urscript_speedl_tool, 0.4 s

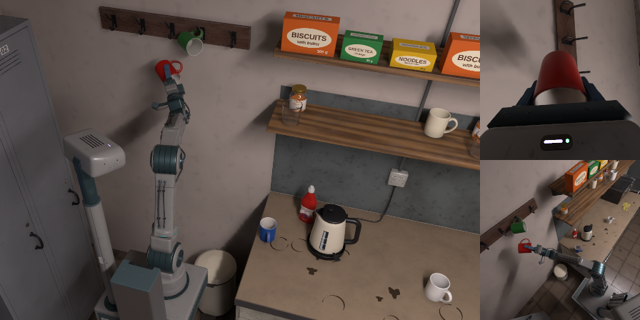R -274 872 1682, -25 -44 86, -16 -86 -49, 79. Camera 1577, 2 62 78, 100 -3 0

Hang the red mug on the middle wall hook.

speedl(in_tool([0.016, 0.147, 0.131, 0.00, 0.00, 0.00]), a=5)
rq_move(94)
